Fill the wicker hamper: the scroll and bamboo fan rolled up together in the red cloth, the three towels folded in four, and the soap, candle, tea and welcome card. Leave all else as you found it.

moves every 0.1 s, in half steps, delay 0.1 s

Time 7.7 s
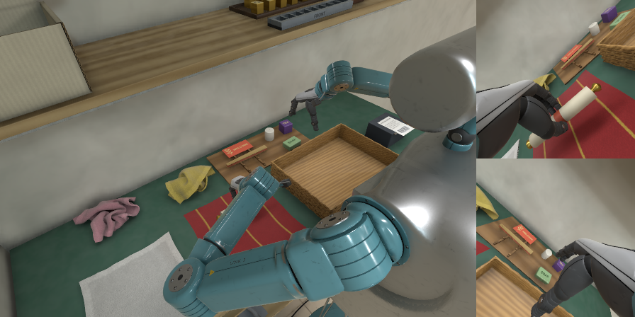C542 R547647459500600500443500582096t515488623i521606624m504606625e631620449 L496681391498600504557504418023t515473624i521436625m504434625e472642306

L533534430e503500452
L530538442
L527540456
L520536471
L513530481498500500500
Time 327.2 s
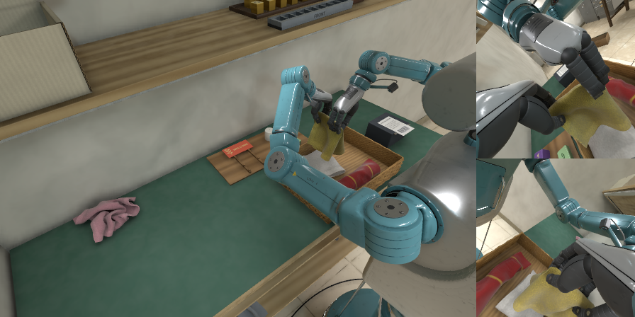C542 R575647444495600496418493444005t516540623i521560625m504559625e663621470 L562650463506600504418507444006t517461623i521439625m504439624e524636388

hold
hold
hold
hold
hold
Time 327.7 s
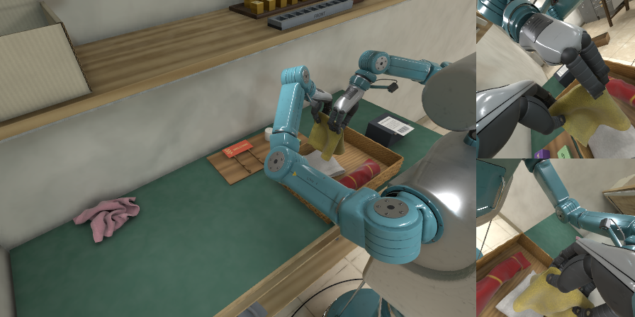C542 R575647444495600496418493444005t516540623i521560625m504559625e663621470 L562650463506600504418507444006t517461623i521439625m504439624e524636388

hold
hold
hold
hold
hold
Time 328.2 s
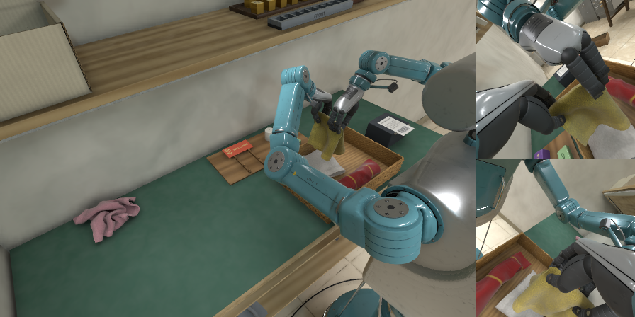C542 R575647444495600496418493444005t516540623i521560625m504559625e663621470 L562650463506600504418507444006t517461623i521439625m504439624e524636388

hold
R506500504502500498500 L506500504502500498500
R512502507504500496500 L512500507502500496500
R521504513505500492500 L521502511504500494500
R529506516507500489500 L527506516505500492500
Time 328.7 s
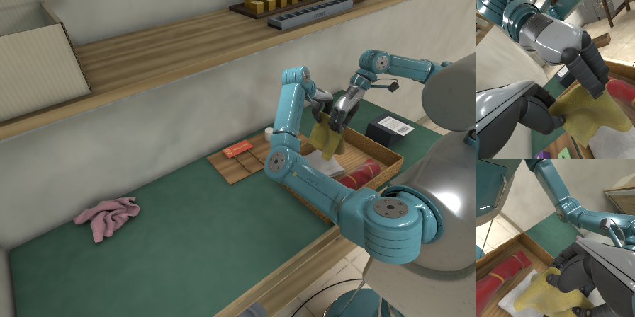C542 R577647445497600498418496444005t516540623i521560625m504559624e665620470 L564650464508600505418509444006t517461623i521439625m504439625e526636389

R535510520509500487500 L533510520507500489500
R537514520511498483500 L537514522509500487500
R537516522511500481500 L537518522509500485500t500487495e512520499
R533520520511500481500t501515494 L533520520509500485500e504514496
R531524518513500481500i499486495 L531522518509500485500e500514494
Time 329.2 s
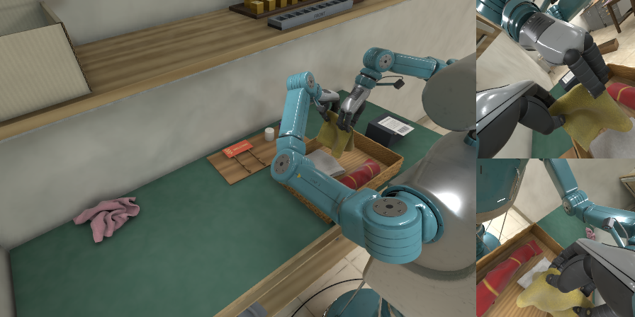C542 R586650450509599506418511444005t516539623i521559625m504559624e667618470 L573653469517598512419521445006t517460622i521439625m504439625e529640390

R529526518515500481500 L529526518511500485500e500518494
R527530518515500479500 L527532518511500483500e506526494
R523538517515500477500 L527538518511500483500e509530491
R519542513515500479500 L523540517511500483500e507528491
R512542507513500481500 L517540511509498485500
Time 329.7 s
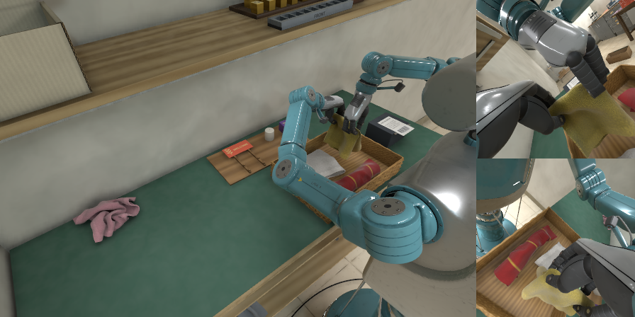C542 R594659456529594520423535447005t516538623i521558625m504558624e667617470 L582661475532592521424538448006t517460622i521439625m504439625e531646388

R500534498509500485500m500496499 L502534500507498489500
R485526489505500492500 L487526491
R469520480504498496500 L469518480504500498500
R458518473504500496500 L458516473502502498500
R454518469m501496498 L456516471502502496500
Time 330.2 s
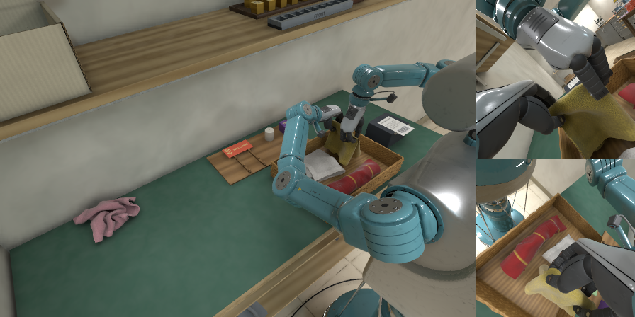C542 R593666454537589526427545449005t515538623i521558625m504558624e660619470 L580668474537589526427545449006t517460622i521439625m504438625e529653384

R456518469502500498500e445500494 L458518471
R458520473502500498500e451500493 L462518472502500498500
R460520475502500498500t502517494 L462518474502500498500
R462522474502500498500 L464520476500500496500
R464520476502500498500 L467520478
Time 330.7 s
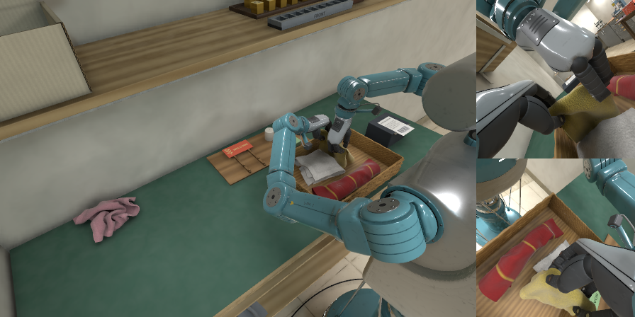C542 R580671446540587527428548450005t516538624i521558625m505557624e644620467 L568673466539588528428548450006t517460622i521439625m504438625e522659374

R468518478 L471518480502500498500
R475518482 L475516484
R481514487 L481512487
R487508491 L488508493
L494504496
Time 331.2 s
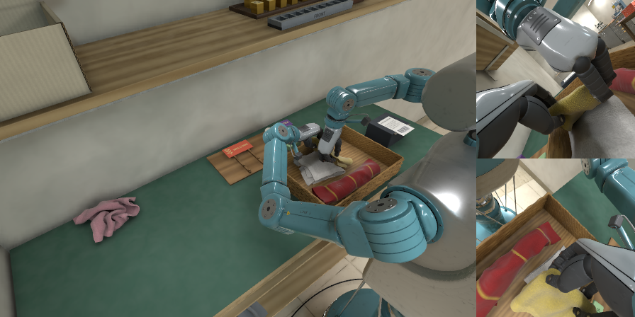C542 R574676441541587528428549451005t516538624i521558625m505557624e637622465 L562677461541587528429550451006t517460622i521439625m504438625e519662369

R498502498
hold
R500500500500498498500
hold
hold
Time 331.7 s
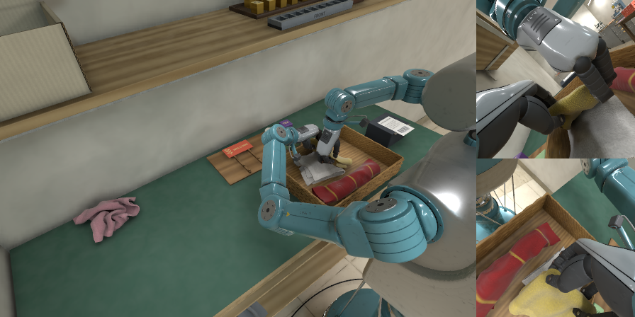C542 R573676441541587528429550450005t516538624i521558625m505557624e636622465 L561678461541587528429549451006t517460622i521439625m504438625e519662369

R496502498 L498502498
R492506495 L494506494
R487510491502502500500 L487510491
R481514487 L483512489
R475516484502500498500 L477514485
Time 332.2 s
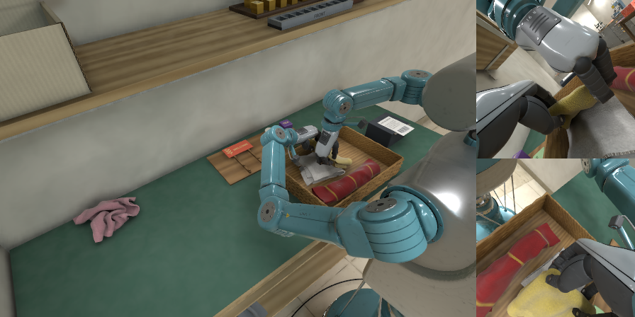C542 R571677440541586529429550451005t516538624i521558625m505557624e633623463 L560679460541587528429549450006t517460622i521439625m504438625e518663367

R473518482 L475516482
R471518480502500498500 L471518482502500498500
R470518478502500498500 L473518482
R473516480502500498500 L475516484502500496500
R477512483502498498500 L477512485502500496500
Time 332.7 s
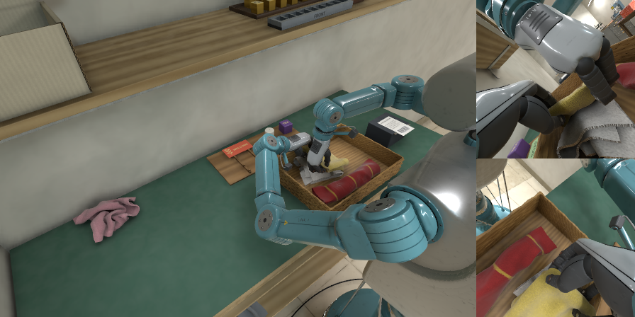C542 R564682434543585530430553452005t516538624i521558625m505557624e624626459 L553683455542586529429551451006t517460622i521439625m504438625e516665362

R483508489502498498500 L483508489
R488506493502500498500 L489506493502500498500
hold
L498502498
hold
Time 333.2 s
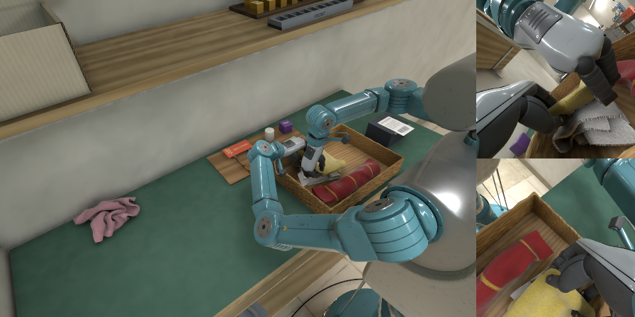C542 R560684432545584531431554452005t516538624i521558625m505557624e620626456 L550685453544585530430553452006t517460622i521439625m504438625e516666360

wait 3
R498498498498500502500t501516494i500488496m500497499 L498498498498500502500
Rt501511496i500491497m500498499 Lt499492498i500510497m500504499
R498498498498500502500t500502499i500498499m499501500 L496498498498500502500t499503501i500503499m500500499
R498498498t499493500i500505500m499506501 L498498498t498509502i500498500m500498500
R498498498498500502500t499495501i500503500m500503501e502492502 L498498498500500502500t498509501
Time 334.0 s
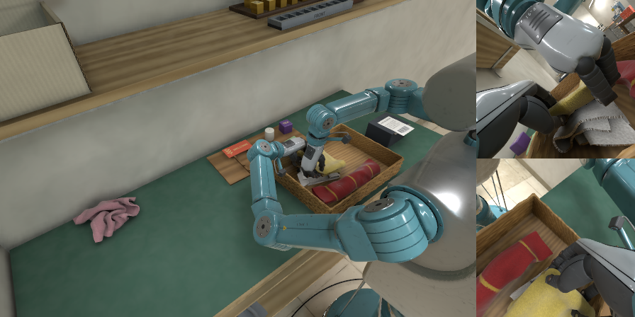C542 R560683432543585530430553452007t516536624i521559625m504559624e621626456 L549685452542586529430551451009t517463623i521439625m504438625e515666359

R498498498498500502500t499490501i500508500m500508501 L498498498498500502500t498512501i500493500m500494501
R498498500498500502500t500495500i500504500m500503500 L496498498498500502500t498508500i500496500m500498500
R498498500498500502500t500492500i500507500m500507500 Lt499507500i500493500m500494500
R498498500498500504500t500499500i500501500m500501500 L498498498498500502500t500501500i500498500m500498500
R498498498t500495500i500505500m500506500 L498496498t501505500i500494500m500493500
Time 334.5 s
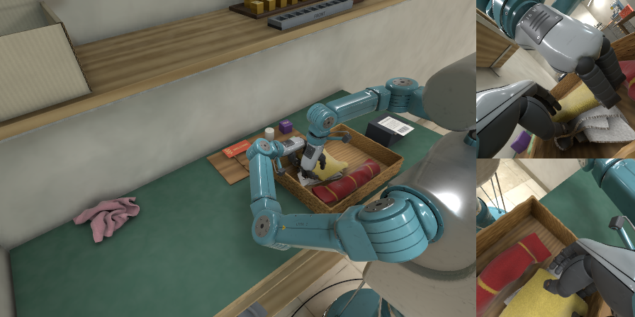C542 R559683431542586528429550451026t515526624i521567625m504567625e622626457 L548684452541587528429550450029t514476624i521431625m504432625e515665359

R498498498498500502500t500499500i500502500m500502500 L498496498498500502500t501502500i500498500m500497500
R496498498498500502500t500493500i500507500m500507500 L498498498t500507500i500493500m500492500
Rt501498500i500502500m500501500 L498498498500500502500t500502500i500498500m500498500
R498498498498500502500t501493500i500506500m500506500 L498498498500500502500t500507500i500493500m500493500
R498498498t500493500i500507500m500507500 L496498498498500502500t500506500m500495500
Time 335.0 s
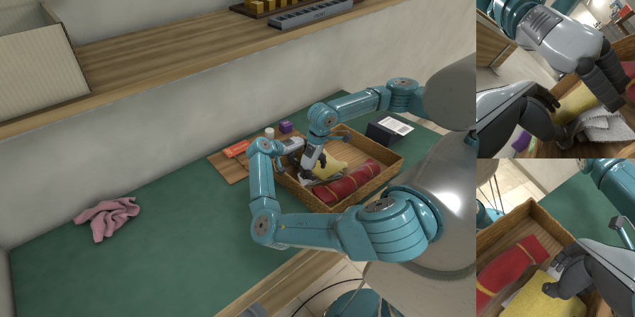C542 R559682431540587528428548450036t515521624i522573625m504573625e622626457 L548684451540588527428548450040t515481624i521425625m504425625e514664359

R498498498498500502500 Li500495500m500495500
hold
Rm500501500
hold
R500498500t500499500
R500492500498500502500 L500492500498500504500
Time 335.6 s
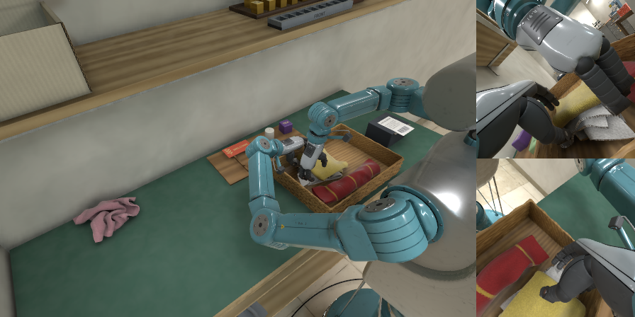C542 R558682431539588526427547450050t515514624i522579625m504580625e622626457 L547684451539588527428547449052t515487624i521420625m504420625e514664359

R498484498496500506500t500498500i500502500m500502500 L500484498496500506500t500501500i500499500m500499500
R496472496493502512500 L496472496495498510500
R494462496491504515500t500498500i500502500m500502500 L494462494491498513500t500502500i500498500m500498500
R494456498489506519500t500498500i500502500m500502500 L488454493491496513500
R498454498487508521500t500498500m500502500 L481450489491492513500t500502500i500498500m500498500
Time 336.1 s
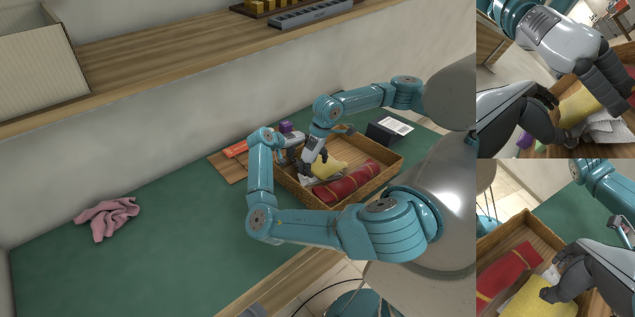C542 R557676430531593521423537449054t515512624i522581625m504581625e625625459 L546677450531592522425538446054t515488624i521418625m504418625e511660360

R500456500487510521500 L473452484493488511500
R502460502487512519500t500498500i499501500 L465456480495486508500t500502500
R502464504489514519500m500501500 L452458475494482504500i500499500m500499500
R502466504491516519500i500501500 L444460474494478504500i500499500
R502468504491520519500i500501500 L436464470496474504500
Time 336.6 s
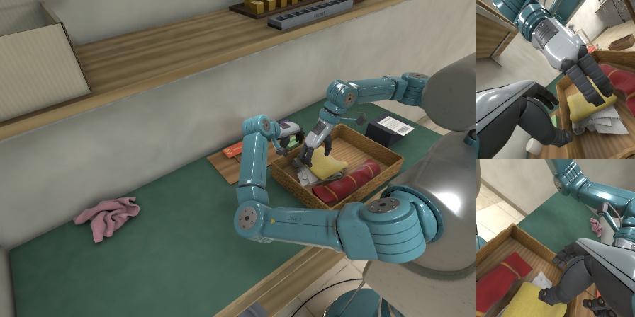C542 R556664430513599507411515456058t515510625i521583625m504583625e636625465 L535664444520596520432528433058t515490624i521417625m504416625e502651355

R504472504491522517500 L428466467498472502500
R504478504495522514500 L430472469498472502500
R502484504497520512500e527494508 L436480472498476500500
R502490504497514508500 L451488479498480500500
R502496502498510504500 L467492484498486500500
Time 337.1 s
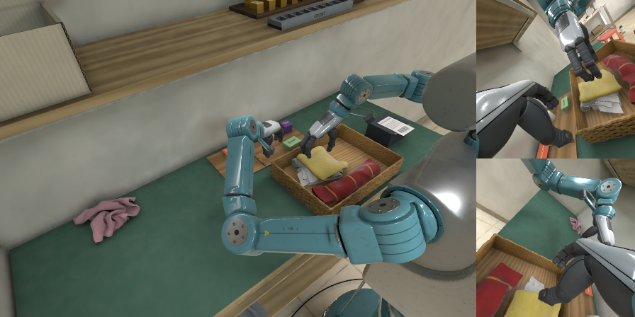C542 R557659430501600501404502471059t515510625i521584625m504584625e643624467 L518658437514596522447526419059t515490624i521416625m504416625e497648345

R500498500 L483496491
L494498498500498500500
hold
hold
B500501500
B500506500
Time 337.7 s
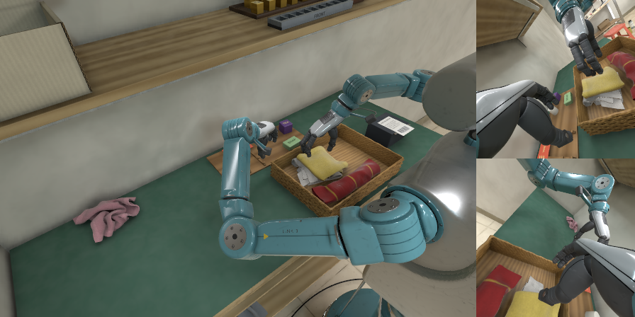C542 R557658430500600501403500475059t515510625i521584625m504584625e644624467 L515657435513597522451526417059t515490624i521416625m504416625e496647342

B499514500
B499524500
B499533500
L498502498 B498542499
B498550499
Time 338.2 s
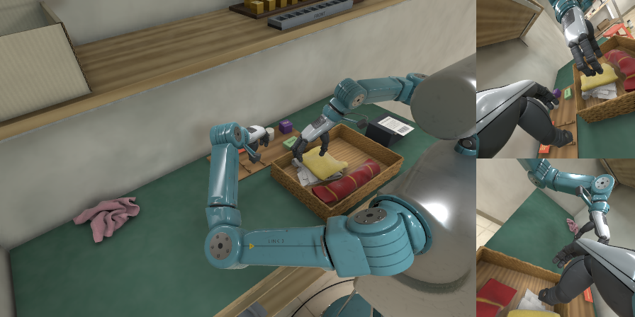C542 R545658422500600500403500475059t515510625i521584625m504584625e632624458 L504657427513597522451526417059t515490624i521416625m504416625e484647333

B497556499
B497561499
B497564499
B497566499
B497567500
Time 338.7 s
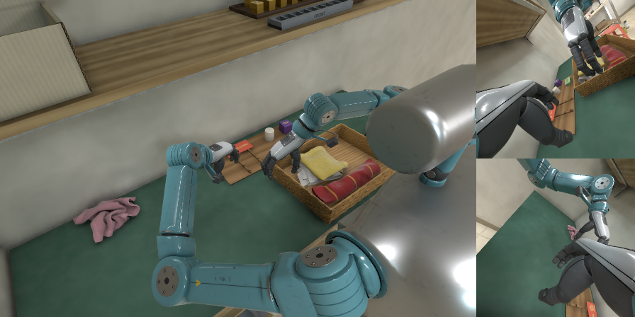C542 R518658402500600501403500475059t515510625i521584625m504584625e606624438 L477657407513597522451526417059t515490624i521416625m504416625e457647313

B497567500
B497565499
B498561499
B498555499
B498549499
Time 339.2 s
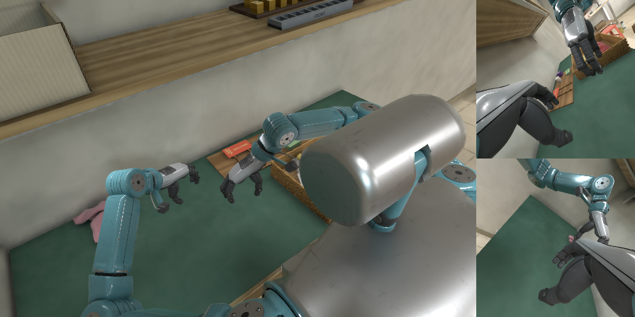C542 R490658381500600501403501475059t515510625i521584625m504584625e578624417 L449657386514597522451526417059t515490624i521416625m504416625e429647293

R502500502 B498542500
B498533500
B499524500
B500515500
hold
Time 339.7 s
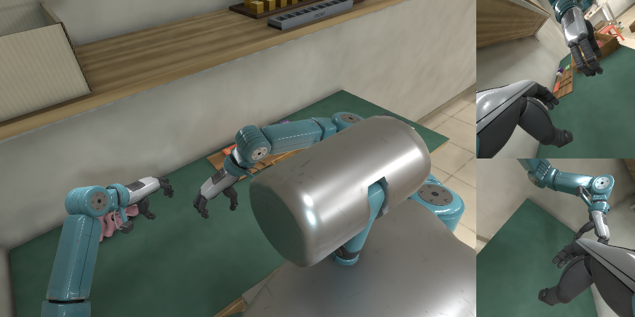C542 R477658371500600501403501475059t515510625i521584625m504584625e565624407 L436657376514597522451526417059t515490624i521416625m504416625e416647283

hold
hold
hold
hold
hold
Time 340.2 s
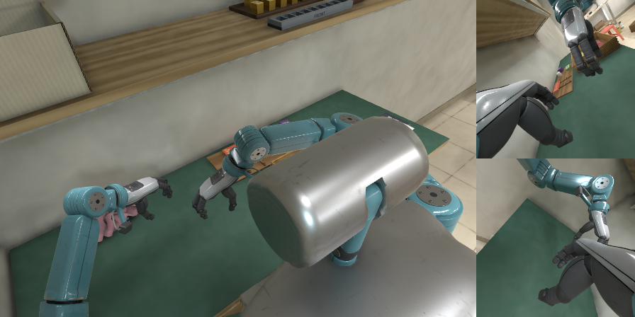C542 R477658371500600501403500475059t515510625i521584625m504584625e565624407 L436657376513597522451526417059t515490624i521416625m504416625e416647283

hold
R494502502500502502500 L496502498500496500500
R488504507498504502500 L488504497502492500500
R481506511498506504500 L480506493502486500500
R473508516496508506500 L473506492502478500500
R465510520497512508500 L467510490504474502500
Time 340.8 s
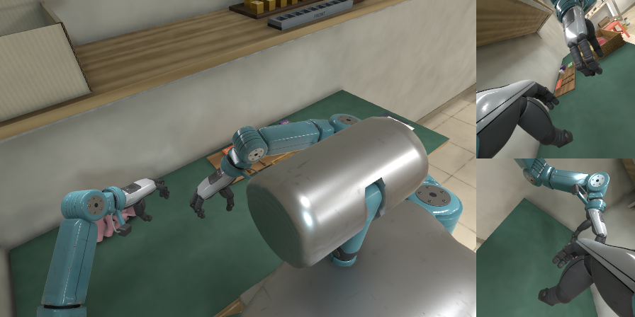C542 R475659372499600500403499478059t515510625i521584625m504584625e564625407 L433658376512596524456527414059t515490624i521416625m504416625e415648280

R460512525497514508500 L461510489506470502500
R458514525497514508500 L459512487504468500500
R458512525495514510500 L459512489504468500500
R458512525495514510500 L459512489504468502500
R458514525497514510500 L459512489506468502500
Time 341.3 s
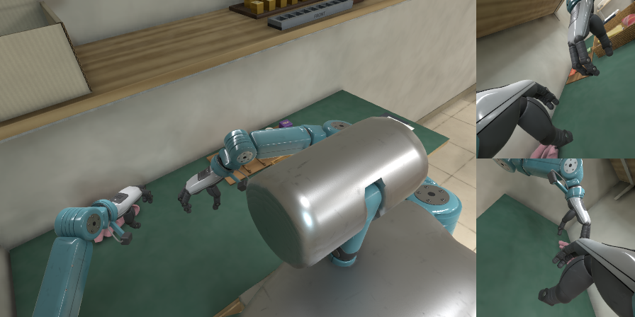C542 R464662378491600496401491490059t515510625i521584625m504584625e560629405 L423661373504595530480530407059t515490624i521416625m504416625e414649270

R458514525497514510500 L459512489506468500500
R457512523495514510500 L459512489504468500500
R458512525495514508500 L459512489504468502500
R458514525497514508500 L459512489504468502500
R458514525497514510500 L459512489504468502500
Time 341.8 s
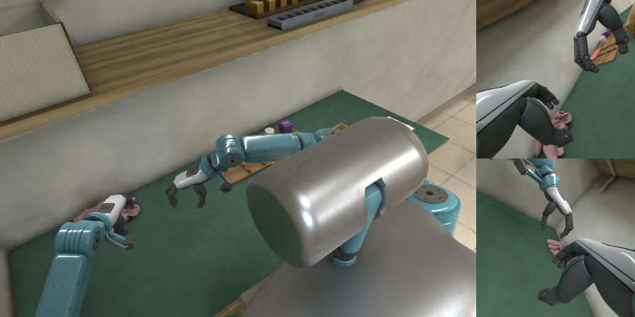C542 R451666385481598493402482504059t515510625i521584625m504584625e554634402 L411664369493594534510534407059t515490624i521416625m504416625e415651262

R457514523497514510500e479508487 L459512489504468502500
R458512525497514510500 L459512489504468500500
R458512525497514510500 L459512489504468500500
R457514523495514510500 L459514489504466502500
R458514525495514510500 L459512491506466502500
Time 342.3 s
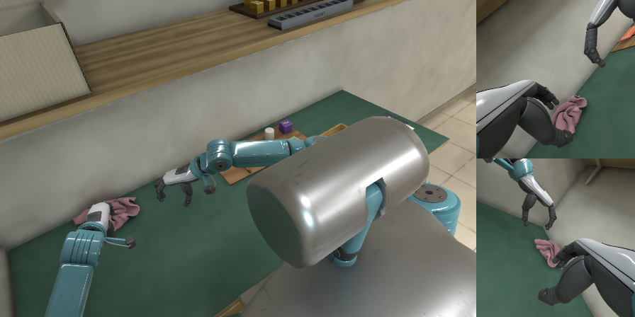C542 R439669391472596492405474517059t515510625i521584625m504584625e547637397 L400667366483593534537538415059t515490624i521416625m504416625e418654260

R458512525497514510500 L459512489504468502500
R459512523497514508500 L459512489504470502500
R463512520497512508500 L465510490504472502500
R469510518497510508500 L472508494504476500500
R477506514498508506500 L480506495502482500500
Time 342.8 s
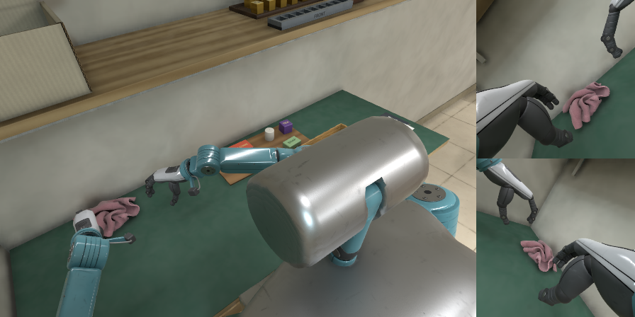C542 R429672397464593492410468529059t515510625i521584625m504584625e541639393 L390670363473591532557541429059t515490624i521416625m504416625e420658261

R485504509 L484506495500488500500
R492502503500502502500 L492502499500494500500
L498500500
R500500500
hold
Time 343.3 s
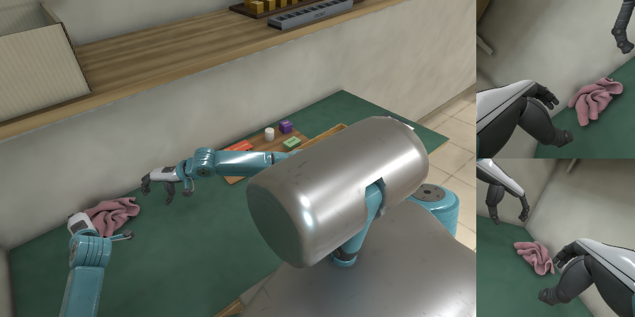C542 R425673399461592492412466533059t515510625i521584625m504584625e538640390 L386671363471591530564542435059t515490624i521416625m504416625e421660263

R500500502 L502502500500500502500t500501500i500499500m500499500
R504496506498502500500 L506504506502498504500
R509492511 L515510511504496504500t500502500i500497500m500497500
R515486519496504500500 L525516518506494506500
R522480527494506500500t501501500i500499500 L534520526509492509500t500502500
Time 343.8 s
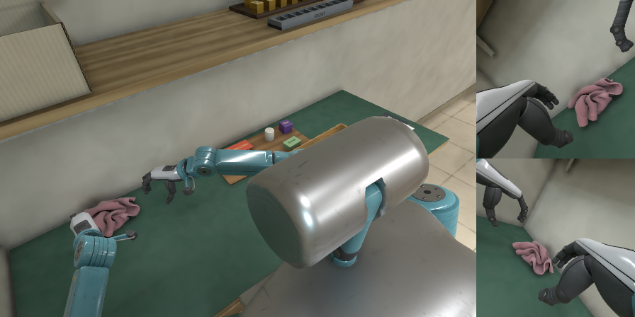C542 R427672400461592492412466534059t515510625i521584625m504584625e539639392 L388672364468589531564545438062t515491624i521414625m504415625e423663264

R524476534492508501500m500499500 L538524536513490513500t501503500i500498500m500498500e532540530
R524476536490510503500m501500500 L539528544513490515500i500498500m500498500
R520480537488510503500t500505500i500497500m500498500 L535530546513490515500t500503500i500498500m500498500
R516486533488510503500t500502500i500498500 L531528546513490515500t500502500
R510492531488512503500t500505500i500496500m500498500 L525528546513490517500m500499500
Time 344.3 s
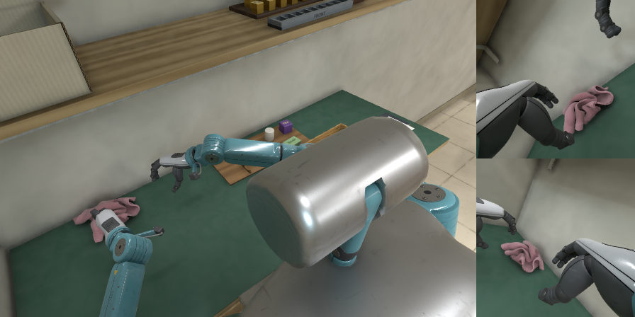C542 R432666409459590487416468544055t515512625i521582625m504583625e544638396 L397679375454581537563559449068t515495624i521412625m504412625e434674274

R504498528488512503500t500501500i500499500m500498500 L519528547513490517500
R500502526486514503500t500504500i500497500e498496500 L511526551513492515500
R498504524486514503500t500499500i500499500m500499500e496496498 L506524556511494515500
R497504522488512503500i501500500m500499500 L500520554509494513500
R495506516490510503500t500499500i500501500m500499500 L497518548507496512500
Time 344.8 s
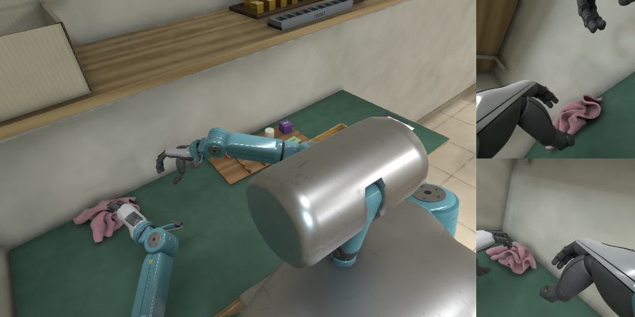C542 R433666416455587481423472557050t515515625i521579625m504581625e544638396 L400685389441569541557572460069t515495624i521411625m504411625e444679287

R495506512492508503500 L494512534505496508500
R497504508494506502500 L495508522504498504500
R498502504 L499504512502500502500
hold
hold
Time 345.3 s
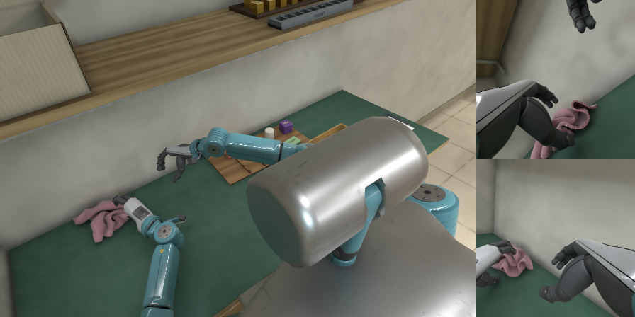C542 R432667419452585479426474563050t515514625i521580625m504580625e543638395 L399687396436564542554576464069t515495624i521411625m504411625e446678293

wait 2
L496500500
L492500503
L490498505
L488498507
L487498509
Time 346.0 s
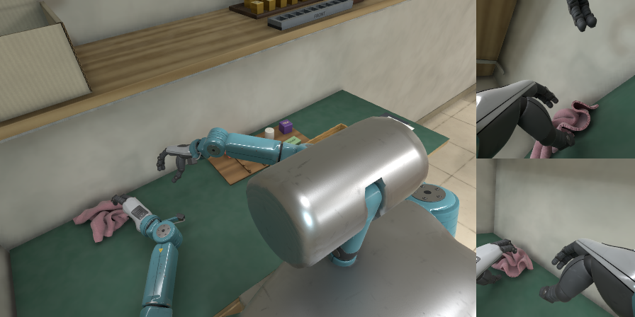C542 R432667418452585479426474562050t515514625i521580625m504580625e543638395 L397687396436564542554576464069t515495624i521411625m504411625e446677294

L483498509
L479498509
L477498510
L477498510e487486511
L478498507
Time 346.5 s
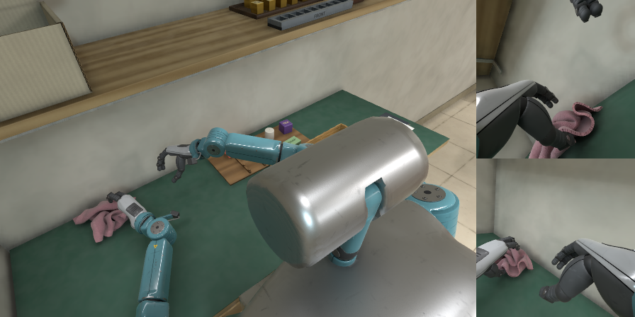C542 R432667419452585479426474562050t515514625i521580625m504580625e543638395 L392687399436565542554576464069t515495624i521411625m504411625e444675297

L484498505
L492494503t500499500i500501500
L498488500m500501500
L500486500m501500500
L502488500t500495500i500503500m500502500
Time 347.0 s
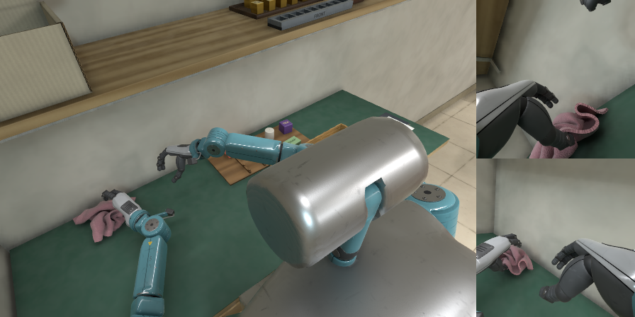C542 R432667419452585479426474562050t515514625i521580625m504580625e543638395 L389685400436565542554576464068t515495624i521412625m504411625e442673298

L504490500t500499500i500501500m500501500
hold
hold
hold
L500502502
L502506502
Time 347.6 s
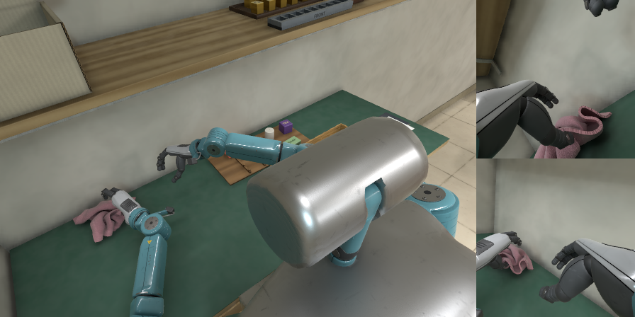C542 R432667419452585479426474562050t515514625i521580625m504580625e543638395 L390683400436565542554576464065t515494624i521413625m504412625e442673298

L502510504
L502512504
L498508504
L492502505
L484500505
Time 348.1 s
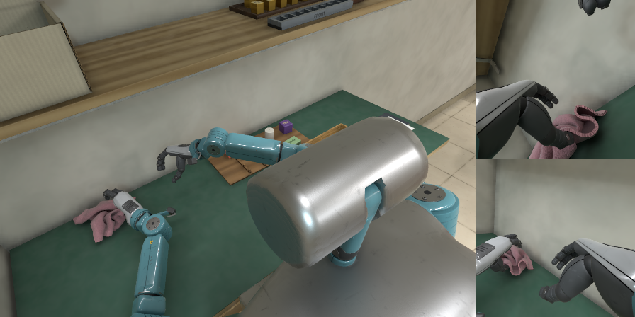C542 R432667419452585479426474562050t515514625i521580625m504580625e543638395 L390685401436564542554576464065t515494624i521413625m504412625e443673299

L480500507
L482500507
L486498507t500499500i500501500
L492496503i499500500m500501500
L498492502i500501500m500502500
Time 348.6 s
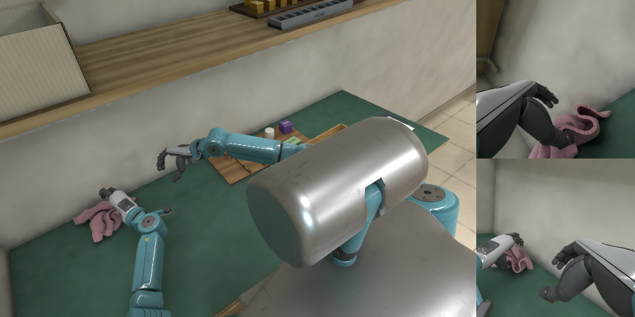C542 R432667419452585479426474562050t515514625i521580625m504580625e543638395 L386685402436564542554576464065t515493624i521414625m504412625e442671301

L502488500t500496500i500503500
L504484500t500499500i500501500
L504486498t500495500i500503500m500502500
L502492498t500501500i500499500m500501500
L500496500t500501500
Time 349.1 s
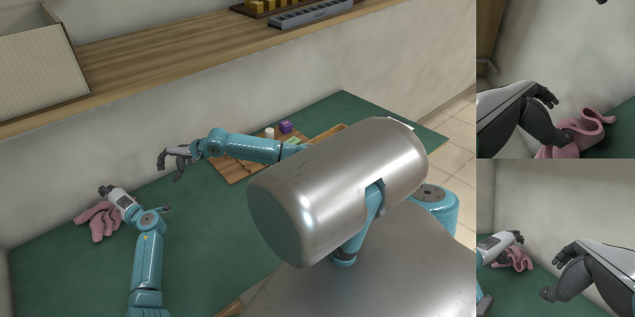C542 R432667419452585479426474562050t515514625i521580625m504580625e543638395 L386682402436565542554576464061t515491624i521415625m504414625e442671300

hold
hold
hold
L500500500502500502500
L502500500504500504500t500499500i500501500
L502500500504500506500
